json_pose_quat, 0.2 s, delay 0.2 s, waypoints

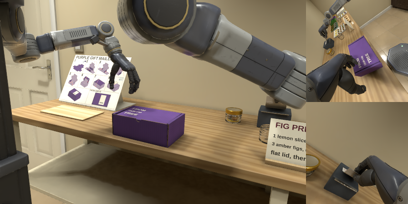R 771 -409 130, 50 -1 -86, 86 -2 50, 0, tips 15 43 124, 21 53 126, 3 54 125, -12 51 121, -27 50 109. L 495 143 162, -8 10 -99, -8 99 11, 73, tips 15 -3 124, 21 -91 126, 4 -91 126, -12 -91 122, -28 -92 108. Base. Camera -258 -387 329, 86 45 -23, 46 -89 2
{"right": {"position": [0.771, -0.409, 0.130], "rotation": [0.186, 0.689, 0.676, 0.183], "gripper": 0.000, "thumb": [0.015, 0.043, 0.124], "index": [0.021, 0.053, 0.126], "middle": [0.003, 0.054, 0.125], "ring": [-0.012, 0.051, 0.121], "little": [-0.027, 0.050, 0.109]}, "left": {"position": [0.495, 0.143, 0.162], "rotation": [0.036, 0.040, -0.997, -0.052], "gripper": 0.073, "thumb": [0.015, -0.003, 0.124], "index": [0.021, -0.091, 0.126], "middle": [0.004, -0.091, 0.126], "ring": [-0.012, -0.091, 0.122], "little": [-0.028, -0.092, 0.108]}, "base": [0.000, 0.000, 0.000]}

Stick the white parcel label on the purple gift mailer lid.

{"right": {"position": [0.788, -0.410, 0.180], "rotation": [0.138, 0.700, 0.687, 0.136], "thumb": [0.017, 0.060, 0.116], "index": [0.020, 0.040, 0.120], "middle": [0.004, 0.047, 0.122], "ring": [-0.012, 0.049, 0.120]}, "left": {"position": [0.495, 0.143, 0.161], "middle": [0.004, -0.090, 0.126]}}
